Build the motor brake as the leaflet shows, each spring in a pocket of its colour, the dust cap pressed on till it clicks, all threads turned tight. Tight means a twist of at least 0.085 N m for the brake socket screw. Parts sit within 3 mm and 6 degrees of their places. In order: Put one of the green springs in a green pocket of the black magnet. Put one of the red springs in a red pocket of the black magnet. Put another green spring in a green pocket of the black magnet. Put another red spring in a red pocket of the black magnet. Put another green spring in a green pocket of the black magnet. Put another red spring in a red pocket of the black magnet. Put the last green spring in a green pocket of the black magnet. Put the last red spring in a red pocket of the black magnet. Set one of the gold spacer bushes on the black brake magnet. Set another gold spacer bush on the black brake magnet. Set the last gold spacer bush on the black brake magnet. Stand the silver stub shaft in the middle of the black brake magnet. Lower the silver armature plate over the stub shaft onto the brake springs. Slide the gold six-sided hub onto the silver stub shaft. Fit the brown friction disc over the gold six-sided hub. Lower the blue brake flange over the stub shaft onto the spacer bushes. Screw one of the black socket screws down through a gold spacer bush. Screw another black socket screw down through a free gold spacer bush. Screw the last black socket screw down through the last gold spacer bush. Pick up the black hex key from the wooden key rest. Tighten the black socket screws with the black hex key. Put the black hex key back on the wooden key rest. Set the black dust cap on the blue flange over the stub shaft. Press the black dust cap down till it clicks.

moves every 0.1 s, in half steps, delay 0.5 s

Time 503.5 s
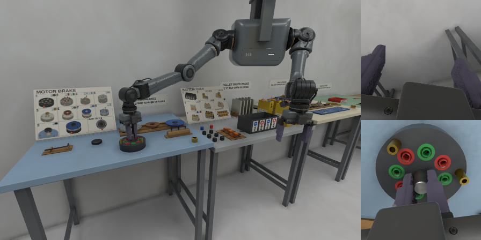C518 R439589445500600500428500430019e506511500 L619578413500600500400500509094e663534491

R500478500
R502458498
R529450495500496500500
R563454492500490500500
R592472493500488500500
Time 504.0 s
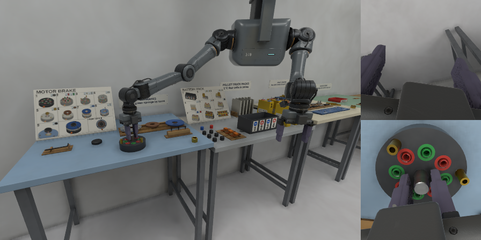C518 R439589445500600500428500430028e506511501 L619578413500600500400500509094e663535491

R602488492500486500500
R606494489502484498500
R606496487502484498500
R606496487500484498500
R608496489500484498500e566536518
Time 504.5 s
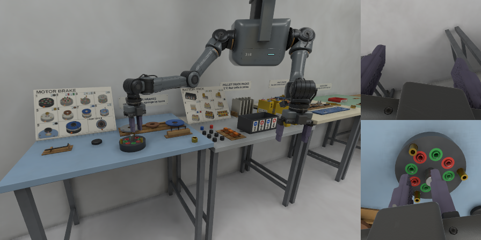C518 R450578443499600499432499426028e517524504 L619578413500600500400500509094e663534491

R606496491500484500500
R604496488500484500500
R604496488500484498500
R604494488500484498500
R604496488500484498500
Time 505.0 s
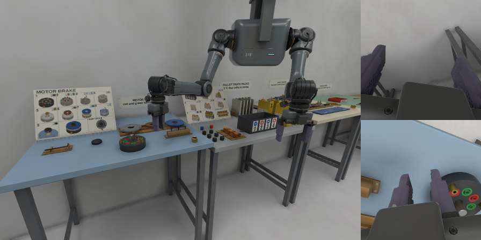C518 R480576440500600500444500417028e537537508 L619578413500600500400500509094e663535491

R604496488500484500500
R604494488500484500500
R604494488500484498500
R602494488502484498500
R602494490502484500500
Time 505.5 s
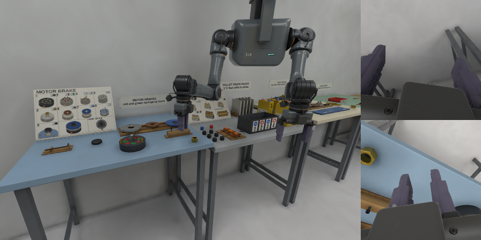C518 R509575437500600500458499409028e552542513 L619578414500600500400500509094e663535491

R604496490500484500500
R604496490500484498500
R604494488500484498500
R602494486500486500500
R604494488500486500500
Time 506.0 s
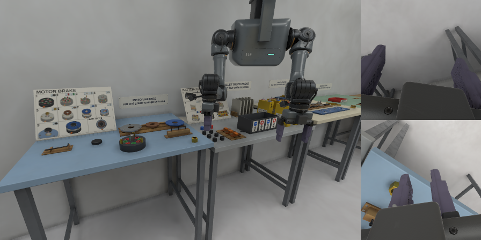C518 R538573434499600500473500404028e562544517 L619578413500600500400500509094e663535491

R602494490500484498500
R584496492500486498500
R559496493500490500500
R531498496
R510500499
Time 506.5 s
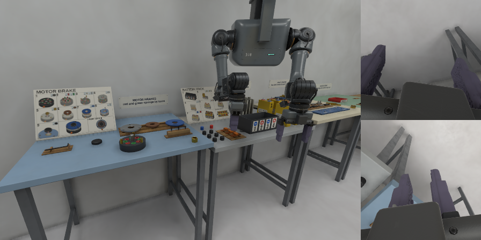C518 R567571431499600500487500401028e570544517 L619578413500600500400500509094e663535491

hold
hold
B500500499
B502500495
B504499488
